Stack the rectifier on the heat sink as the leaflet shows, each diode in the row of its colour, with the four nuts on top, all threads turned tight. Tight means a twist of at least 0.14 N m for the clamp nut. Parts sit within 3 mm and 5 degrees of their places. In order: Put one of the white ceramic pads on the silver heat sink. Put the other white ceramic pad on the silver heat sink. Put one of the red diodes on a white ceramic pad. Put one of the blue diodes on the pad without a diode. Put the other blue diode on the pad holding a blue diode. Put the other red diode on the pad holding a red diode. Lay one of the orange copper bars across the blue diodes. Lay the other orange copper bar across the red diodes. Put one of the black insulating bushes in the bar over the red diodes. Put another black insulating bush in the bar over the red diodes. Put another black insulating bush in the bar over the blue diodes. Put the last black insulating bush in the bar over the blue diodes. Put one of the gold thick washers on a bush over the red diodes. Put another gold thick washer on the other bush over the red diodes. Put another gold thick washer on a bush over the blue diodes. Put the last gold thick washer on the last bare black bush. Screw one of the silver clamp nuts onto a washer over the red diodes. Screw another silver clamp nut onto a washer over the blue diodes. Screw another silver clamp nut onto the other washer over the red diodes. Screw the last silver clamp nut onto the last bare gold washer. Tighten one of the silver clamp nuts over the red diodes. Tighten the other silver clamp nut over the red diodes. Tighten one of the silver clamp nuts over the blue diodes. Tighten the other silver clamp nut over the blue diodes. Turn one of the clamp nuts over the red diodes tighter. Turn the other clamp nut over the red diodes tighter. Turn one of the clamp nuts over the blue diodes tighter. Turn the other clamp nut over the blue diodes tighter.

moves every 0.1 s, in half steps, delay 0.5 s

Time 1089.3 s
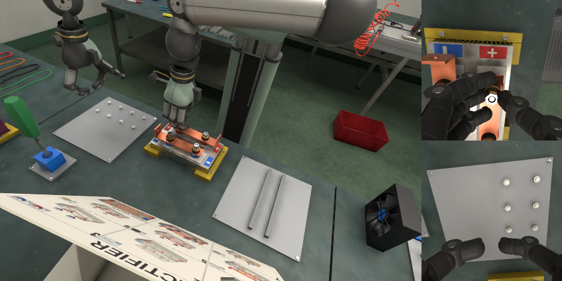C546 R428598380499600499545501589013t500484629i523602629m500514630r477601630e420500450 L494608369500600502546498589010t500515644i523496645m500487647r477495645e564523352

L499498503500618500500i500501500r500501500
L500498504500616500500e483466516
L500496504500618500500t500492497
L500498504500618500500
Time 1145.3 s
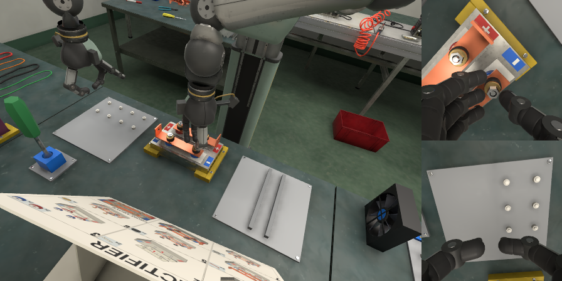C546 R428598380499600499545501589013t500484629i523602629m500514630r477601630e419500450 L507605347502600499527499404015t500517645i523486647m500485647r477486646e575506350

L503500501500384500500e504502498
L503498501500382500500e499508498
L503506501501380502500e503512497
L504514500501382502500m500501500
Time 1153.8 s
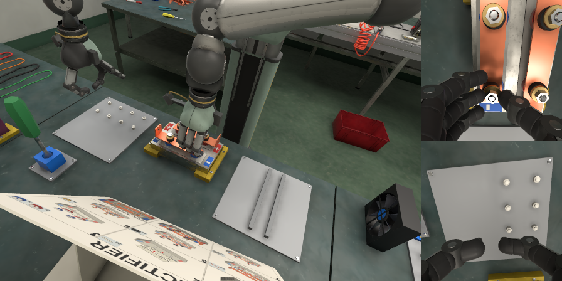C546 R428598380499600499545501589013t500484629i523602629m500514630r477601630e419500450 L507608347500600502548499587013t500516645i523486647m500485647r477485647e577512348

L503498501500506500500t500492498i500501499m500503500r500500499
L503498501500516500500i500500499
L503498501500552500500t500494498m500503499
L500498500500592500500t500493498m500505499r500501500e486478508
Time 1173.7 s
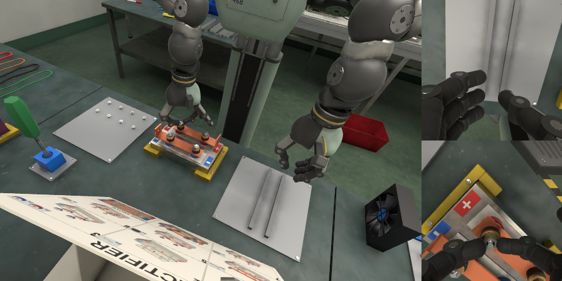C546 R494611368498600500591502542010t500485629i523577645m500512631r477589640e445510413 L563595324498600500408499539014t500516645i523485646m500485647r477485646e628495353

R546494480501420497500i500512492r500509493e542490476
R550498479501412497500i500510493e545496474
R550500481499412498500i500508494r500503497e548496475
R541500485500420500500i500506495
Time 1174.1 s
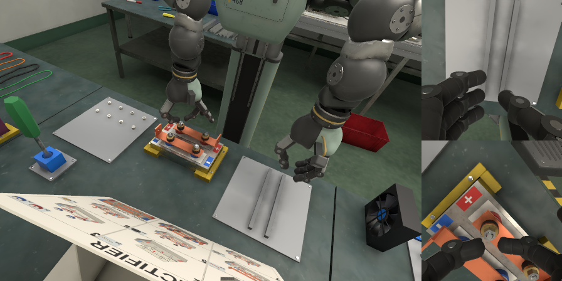C546 R495607367498600500588502547012t500484629i523579644m500514631r477589640e447505413 L563595324498600500408499539014t500516645i523485646m500485647r477485646e628495353

R532502488500432500500i500504497
R519510494499460498500
R510514498499486498500
R502510499
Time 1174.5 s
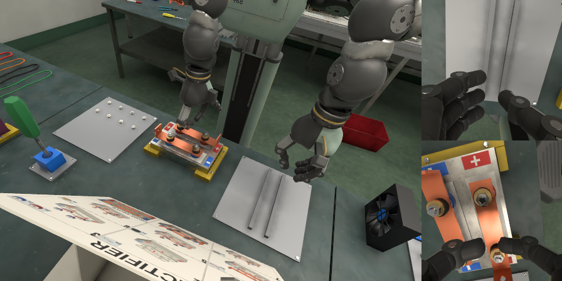C546 R504605363500600500556500583012t500484629i523594635m500514631r477600631e456501409 L563595324498600500408499539014t500516645i523485646m500485647r477485646e628495353

hold
hold
hold
hold
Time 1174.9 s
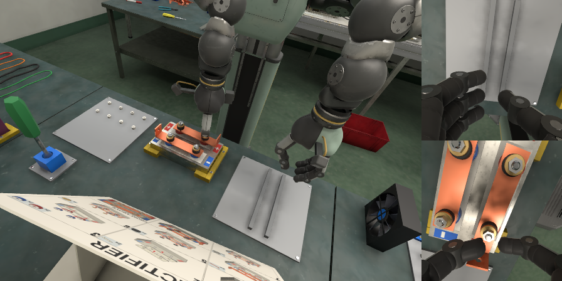C546 R512606360500600500503500600012t500485629i523603629m500514631r477602629e463500405 L563595324498600500408498539014t500516645i523485646m500485647r477485646e628495353

R501506502
R503514501500498500500
R503516501
R501512502
R499506503
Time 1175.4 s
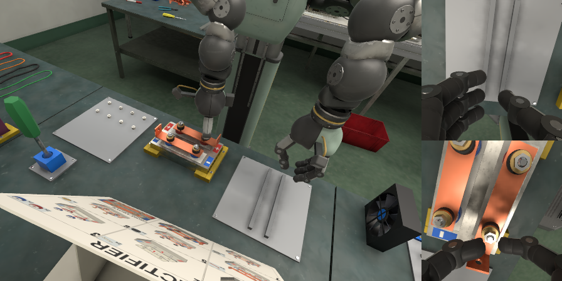C546 R513608359500600500502500600012t500485629i523603629m500514631r477602629e464501404 L563595324498600500408499539014t500516645i523485646m500485647r477485646e628495353

hold
R499500503
Rm500496500
Rm500495500
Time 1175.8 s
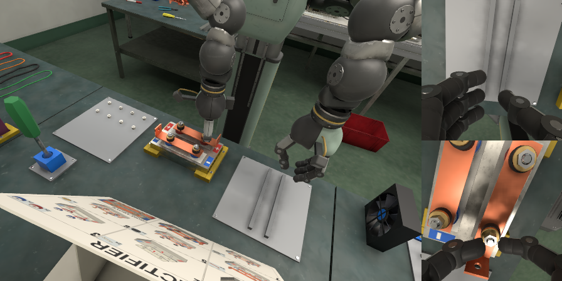C546 R513610359500600500501500600012t500485629i523603629m500514631r477602629e465503404 L563595324498600500408499539014t500516645i523485646m500485647r477485646e628495353

Rm500495500
Rt500503498m500496497r500499501
Rt500509495i500497503m500487492r500496504
Rt500515491i500494505m500480485r500494505
Rt500515491i500492506m500478484r500494505
Rt500515491i500494505m500477484r500494505
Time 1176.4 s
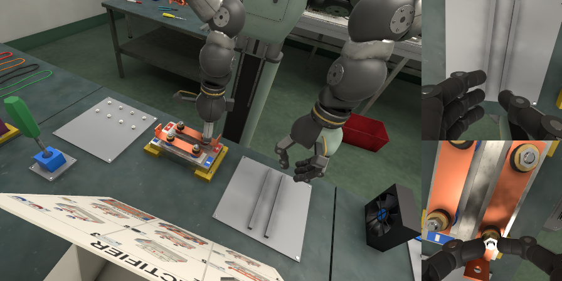C546 R513611359500600500501500600010t500485629i523603629m500512631r477602629e465503403 L563595324498600500408499539014t500516645i523485646m500485647r477485646e628495353

Ri500494505r500494505
Ri500493505r500493505
Ri500494504m500476483
R499500503500520500500
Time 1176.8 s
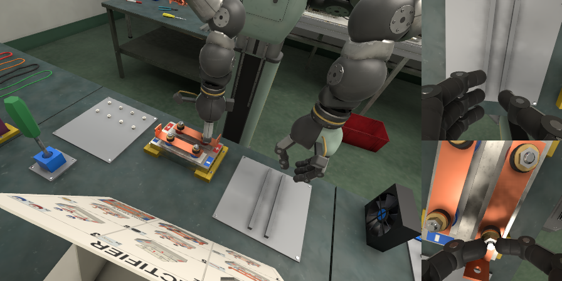C546 R513611359500600500501500600007t500486628i523599633m500511630r477598633e465503403 L563595324498600500408499539014t500516645i523485646m500485647r477485646e628495353

R499500503500552500500i500496502r500496502
R499500503500574500500i500496502r500496503
R499500503500582500500i500496502r500495503
R499500503500576500500t500515490i500495502e495518498
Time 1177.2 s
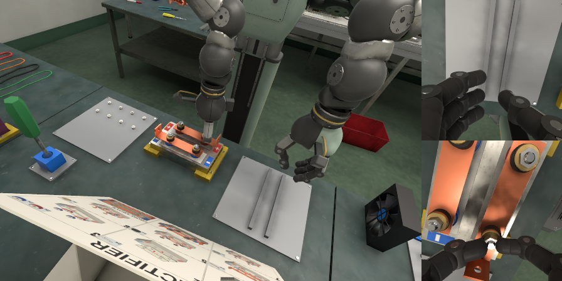C546 R513611359500600500501500600007t500487628i523591639m500511630r477591639e465503403 L563595324498600500408499539014t500516645i523485646m500485647r477485646e628495353

R500500504500560500500i500495502r500500499
R500500504500550500500i500495502r500500499
R500500504500548500500i500496502r500498501
R500500504500546500500r500495502
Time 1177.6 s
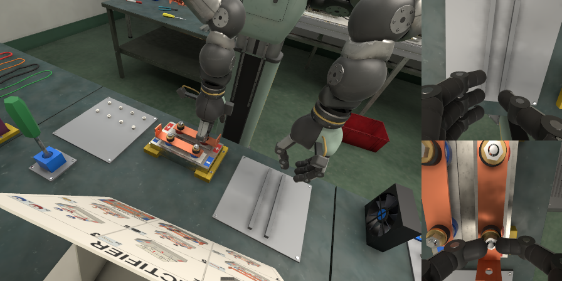C546 R513611359500600500541500591007t500487628i523585642m500511630r477587641e463506403 L563595324498600500408499539014t500516645i523485646m500485647r477485646e628495353

R502500504500548500500e497512499
R502500504500548500500e506492499
R502500504500546500500r500498501
R502500504500536500500
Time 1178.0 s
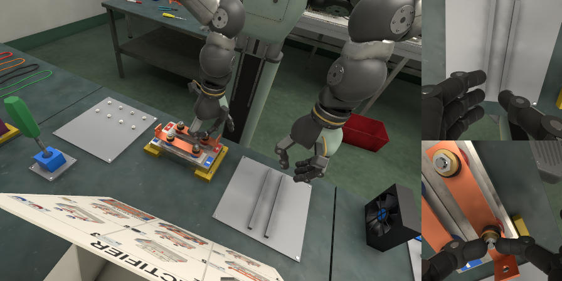C546 R513611358500600500574500567007t500486629i523580644m500511630r477584642e462510403 L563595324498600500408499539014t500516645i523485646m500485647r477485646e628495353

hold
hold
hold
Rt500508495m500487492
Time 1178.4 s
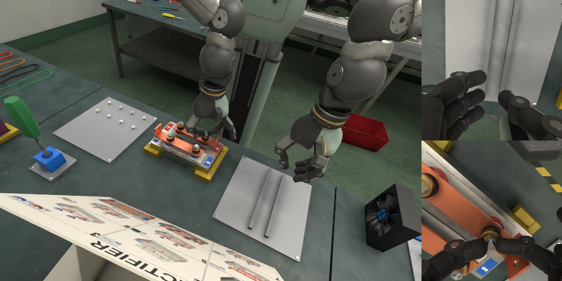C546 R513611358500600500593500536007t500486629i523578645m500511630r477579644e462510403 L563595324498600500408499539014t500516645i523485646m500485647r477485646e628495353

R502498506t500501500m500499500
Rt500499500m500501500
hold
Rt500499500m500501500
R500498504500492500500t500499500m500501500
R500498504500460500500
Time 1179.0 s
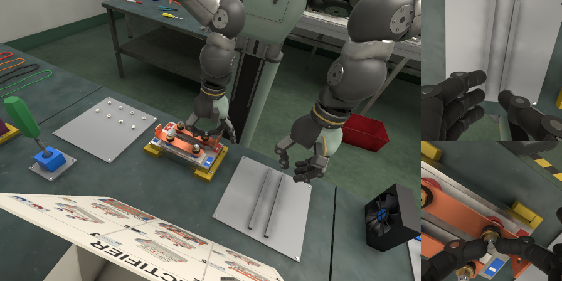C546 R513611358500600500598500521007t500486629i523577645m500511631r477578645e462511403 L563595324498600500408499539014t500516645i523485646m500485647r477485646e628495353

R497498503500428500500t500499499m500501500e509476501
R497498503499414498500
R497500503499408498500
R497500503500408500500
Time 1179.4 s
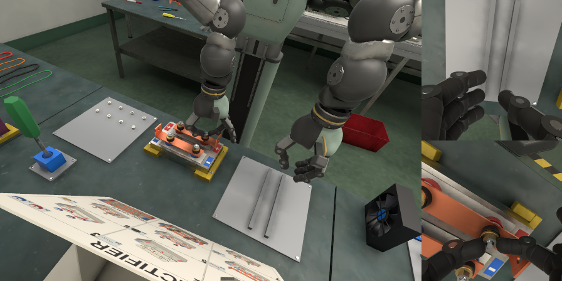C546 R514611358500600500598500520010t500485629i523577645m500512631r477578645e462511403 L563595324498600500408499539014t500516645i523485646m500485647r477485646e628495353

R498500501500416500500t500500501i500525484m500498500r500525484
R499500503500448500500m500495500
R499498503498482501500t500506498i500518488m500490495r500517488
Rt500512494i500500499m500482488r500501499
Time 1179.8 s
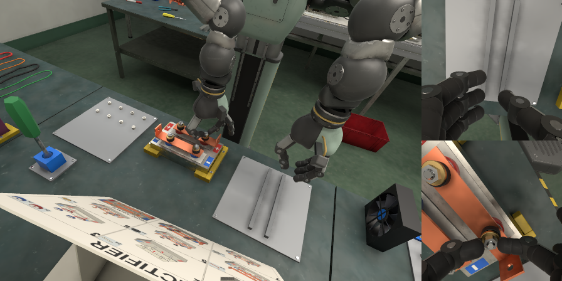C546 R513611359500600500579500562012t500483628i523577645m500513631r477578645e463507403 L563595324498600500408499539014t500516645i523485646m500485647r477485646e628495353

Rt500516490i500494505m500476481r500494504
Rt500515491i500494505r500494505
R498498501t500516491i500493505m500474480r500494505
Rr500493504
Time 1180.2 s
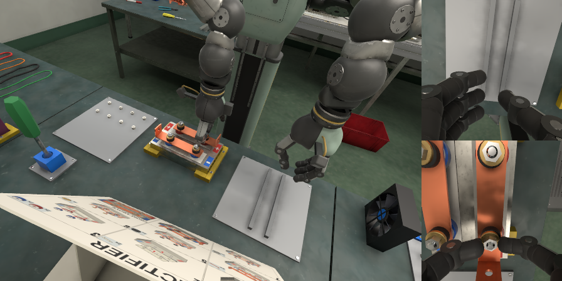C546 R513611359500600500532500595013t500483629i523595635m500513632r477596635e465503403 L563595324498600500408499539014t500516645i523485646m500485647r477485646e628495353

Ri500495503r500493504
Ri500494504r500493504
Rt500508496i500498501m500485491r500500501
Rt500499500i500502499m500499500r500503498
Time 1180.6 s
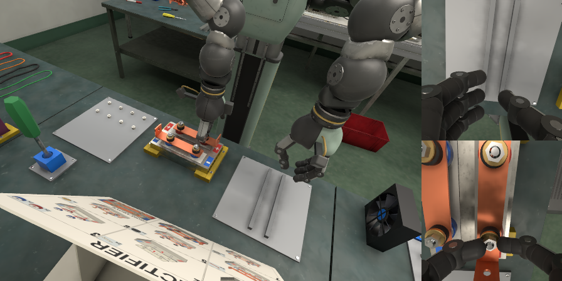C546 R513611359500600500531500595010t500485628i523596635m500513632r477595635e465503403 L563595324498600500408499539014t500516645i523485646m500485647r477485646e628495353

Rm500501500r500504498
Rt500499500r500502498
Rt500499500m500501500r500501499
Rt500498500r500502499e504498498
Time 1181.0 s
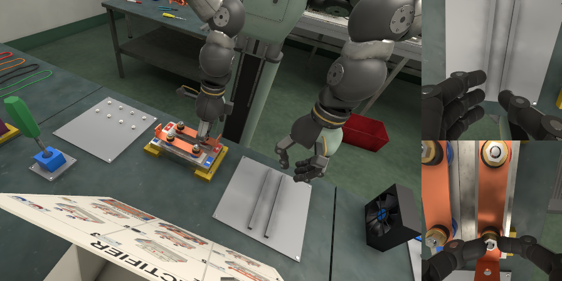C546 R513611359500600500531500595010t500486629i523589639m500513632r477588640e465503404 L563595324498600500408499539014t500516645i523485646m500485647r477485646e628495353

Rr500501499
R499498503r500501499
Rt500501500i500505496m500501499r500505497
Rt500504500i500512490m500494498r500517487
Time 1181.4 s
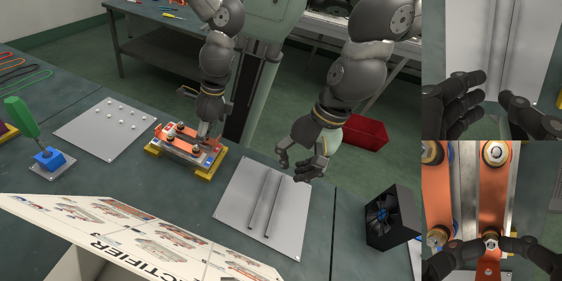C546 R513611359500600500531500595012t500485629i523590639m500514633r477589640e465503404 L563595324498600500408499539014t500516645i523485646m500485647r477485646e628495353

Rt500505500m500493498r500517487
Rm500498499
Rt500501499i500502498m500495497
Rt500506496i500497503m500487491r500499501
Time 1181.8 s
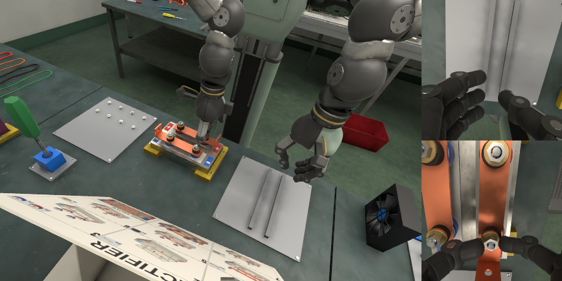C546 R513611359500600500531500595014t500483629i523591639m500515633r477586642e465502403 L563595324498600500408499539014t500516645i523485646m500485647r477485646e628495353

Rt500511493i500495504m500478485r500495504
Rt500514490i500494505m500474480r500493506
Rt500514491i500494505r500494505
Ri500494505m500473480r500494505
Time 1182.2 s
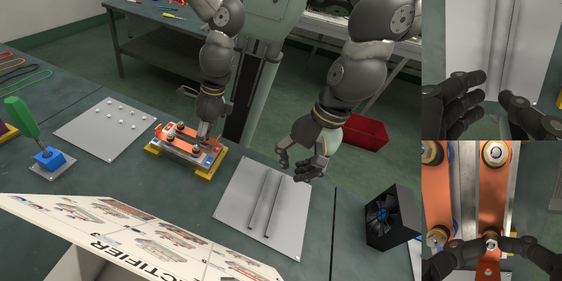C546 R513611359500600500531500595011t500486629i523601630m500514633r477601631e465502404 L563595324498600500408499539014t500516645i523485646m500485647r477485646e628495353

Ri500493505r500493505
Ri500493505
Ri500495504
Ri500495503r500497502
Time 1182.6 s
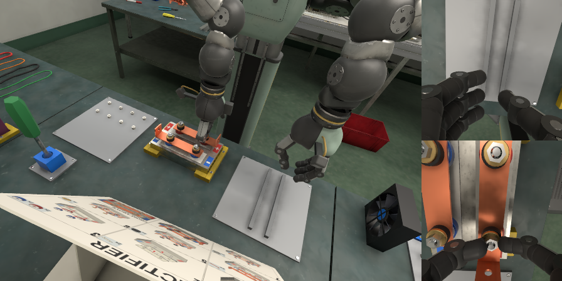C546 R513611359500600500531500595010t500486628i523598633m500514632r477599632e465502403 L563595324498600500408499539014t500516645i523485646m500485647r477485646e628495353

Ri500499501r500496502
Ri500501499
Rr500497502
Rr500496502
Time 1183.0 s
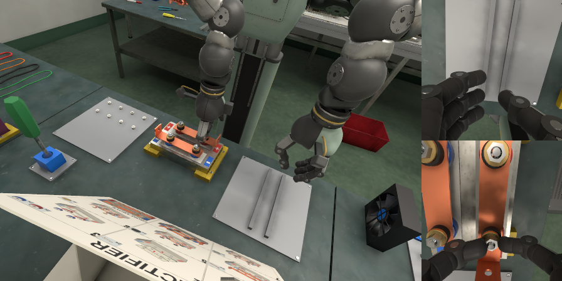C546 R513611359500600500531500595010t500486628i523591638m500514632r477591638e465502403 L563595324498600500408499539014t500516645i523485646m500485647r477485646e628495353

hold
Rr500498501
Rr500498501
Rr500498501
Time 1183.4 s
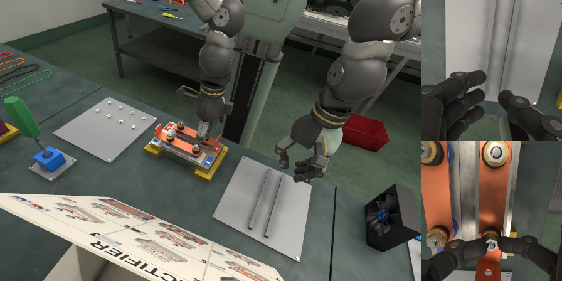C546 R513611359500600500531500595010t500486628i523585643m500514632r477586641e465502403 L563595324498600500408499539014t500516645i523485646m500485647r477485646e628495353

hold
hold
Rr500499500
Rr500499500
Rr500498500
Rr500498501
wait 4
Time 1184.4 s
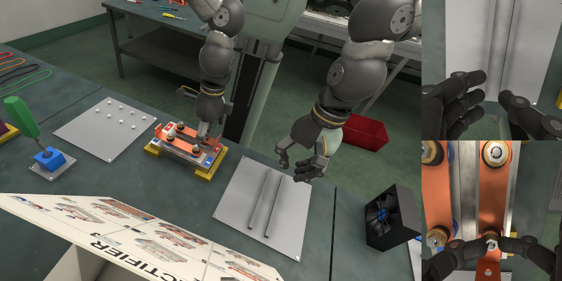C546 R513611359500600500531500595010t500486628i523584643m500514632r477578645e465502403 L563595324498600500408499539014t500516645i523485646m500485647r477485646e628495353

hold
hold
hold
hold
hold
hold
hold
hold
Rm500473479
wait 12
R499498503500516500500
R499498503500534500500
R501498502500538500500
R499498503500536500500
R499498503500528500500
R499498503500520500500t500515490
R499498503500498500500
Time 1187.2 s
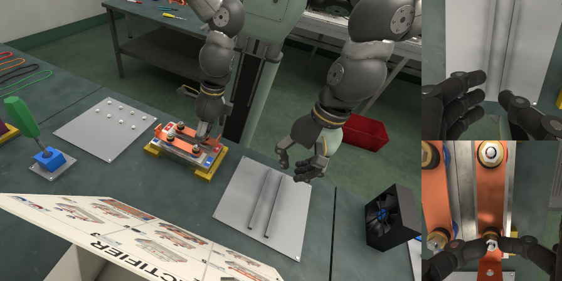C546 R513611359500600500539500592010t500486629i523584643m500514632r477578645e465503403 L563595324498600500408499539014t500516645i523485646m500485647r477485646e628495353

hold
hold
hold
hold
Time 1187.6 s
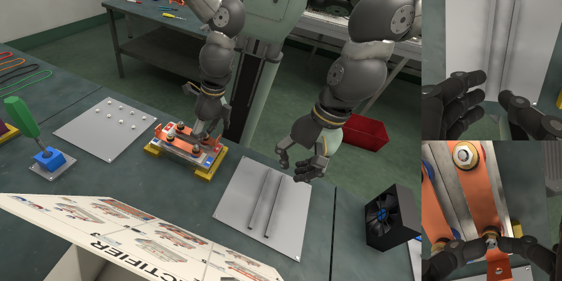C546 R513611359500600500560500580010t500486629i523584643m500514632r477578645e464505403 L563595324498600500408499539014t500516645i523485646m500485647r477485646e628495353

Rt500512492m500477485
Rt500505497i500502499m500490495
Rt500499500i500501500m500500501
Rm500501500
Rt500499500
R499498503500494500500t500498500i500499500m500502499
R498500505500468500500i500503498r500505498
R498500505497446499500t500501500i500517488m500496498r500525484
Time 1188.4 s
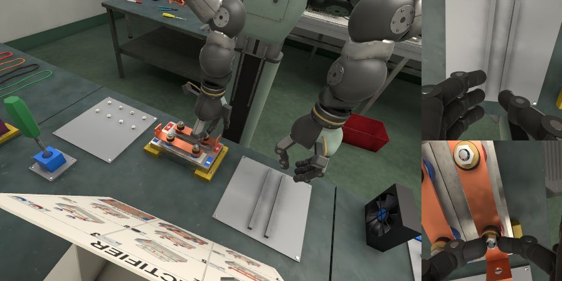C546 R513611359500600500557500582010t500486629i523584643m500514632r477578645e464505403 L563595324498600500408499539014t500516645i523485646m500485647r477485646e628495353

R499500503499460498500t500501500i500519486m500494499
R497500503500486500500m500494499
Rt500503499i500505495m500495497r500505495
Rt500509495i500499501m500486490r500499501
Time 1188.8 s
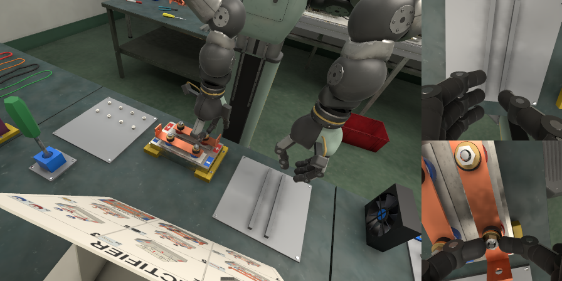C546 R513611359500600500557500582012t500485629i523584643m500515632r477578645e464505403 L563595324498600500408499539014t500516645i523485646m500485647r477485646e628495353

Rt500515491i500494505m500478483r500494505
R498498501t500515490i500494505m500475481r500494505
Rt500515490i500494505m500474481r500494505
Ri500494505r500494505
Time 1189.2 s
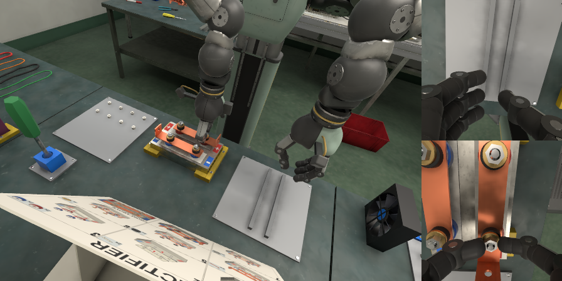C546 R513611359500600500532500595011t500485629i523600631m500513632r477601631e464503404 L563595324498600500408499539014t500516645i523485646m500485647r477485646e628495353

Ri500493505r500493505
hold
hold
Ri500496502m500474480r500496502
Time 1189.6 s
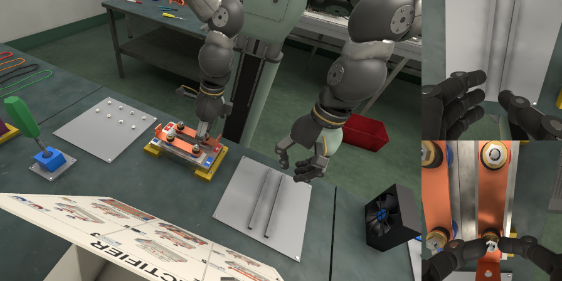C546 R513611359500600500532500595010t500486629i523598633m500514631r477598633e464503404 L563595324498600500408499539014t500516645i523485646m500485647r477485646e628495353

Ri500496502r500496502
Ri500496502r500496502
Ri500495502r500495502
Ri500495502r500495502
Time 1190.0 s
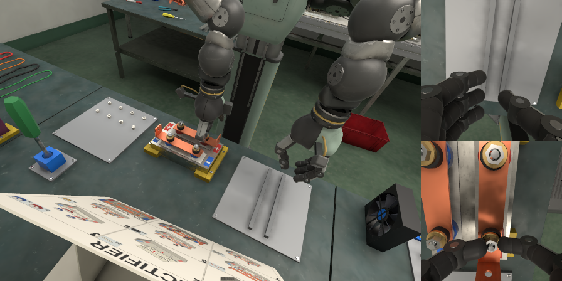C546 R513611359500600500532500595010t500486629i523589640m500514632r477590640e464503404 L563595324498600500408499539014t500516645i523485646m500485647r477485646e628495353

Ri500495502r500495502
Rt500515491i500496502r500496502
hold
hold
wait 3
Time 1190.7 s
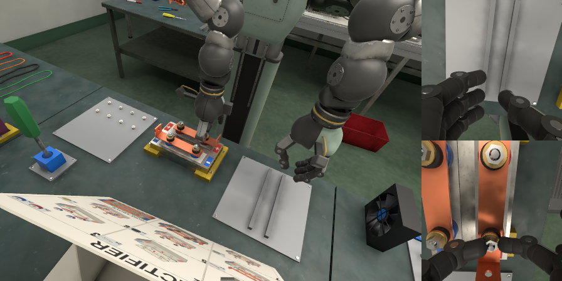C546 R513611359500600500532500595010t500486629i523580644m500514632r477580644e464503404 L563595324498600500408499539014t500516645i523485646m500485647r477485646e628495353

hold
hold
hold
hold
hold
hold
hold
Rm500473479
hold
hold
hold
hold
hold
hold
hold
hold
Rt500514491
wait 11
R499498503t500511494m500479485
Rt500504498m500492496
Rt500499500m500500501
Rm500501500
R499498503t500498500
R499498503500498500500m500501499
hold
Ri500502499m500501500r500502499
R501498502500502500500t500502500i500525484m500497499r500525484
Rt500505500m500494499
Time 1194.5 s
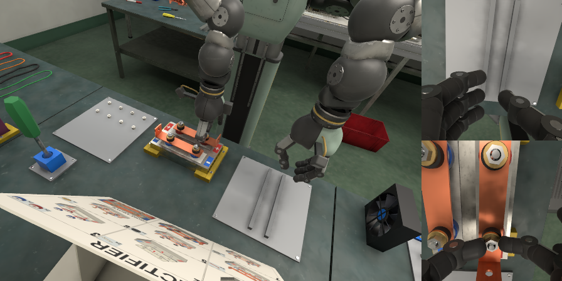C546 R513611359500600500532500595012t500485629i523578645m500515632r477578645e464503404 L563595324498600500408499539014t500516645i523485646m500485647r477485646e628495353

R499500503m500497499
Rt500499500
Rt500504497i500500499m500490494r500500499
Rt500510493i500496503m500481487r500496503
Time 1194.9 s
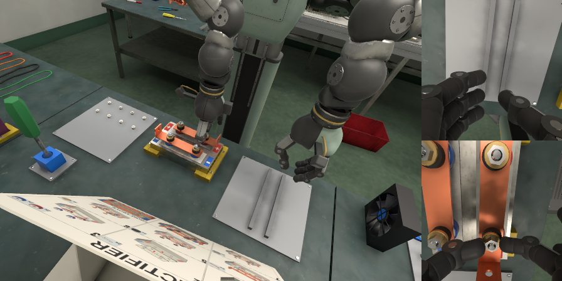C546 R513611359500600500532500595013t500484629i523579644m500515632r477579644e464503404 L563595324498600500408499539014t500516645i523485646m500485647r477485646e628495353

Rt500515490i500494505m500476482r500494505
Ri500494505m500477483r500494505
Ri500494505m500476483r500494505
Ri500493505r500493505
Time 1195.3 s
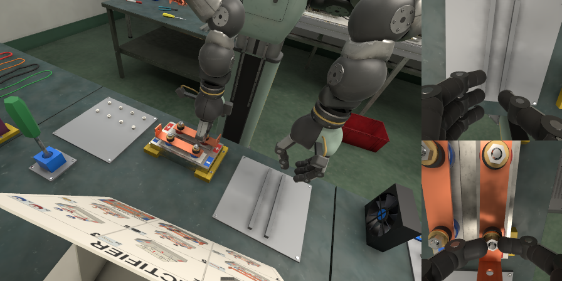C546 R513611359500600500532500595009t500486629i523602630m500513631r477602630e465503403 L563595324498600500408499539014t500516645i523485646m500485647r477485646e628495353

Ri500493504r500493504
R499498503499502498500i500493504r500493504
R499498503499518498500i500493504r500493504
R499498503500536500500i500493504r500493504
